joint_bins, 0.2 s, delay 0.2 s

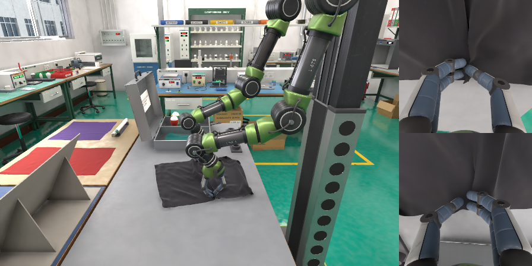R joints -17 17 54 3 -111 4, 452 -103 17, 0 0 -100, 98 21 0, 5, tips 0 -12 145, 12 11 146, -12 9 145. L joints -6 5 70 9 -114 14, 403 172 15, 0 0 -100, -99 -14 0, 0, tips 0 7 142, 12 -7 144, -12 -8 144. Torso joints 793. Base. Camera 449 1000 634, 1 -92 -39, -100 -1 -1

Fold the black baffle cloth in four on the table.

128 128 128 128 128 128 0 128 129 128 128 127 128 128 127 128 128 128 128 128 128 128 0 128 128 128 128 128 128 128 128 128 128 128 128 128
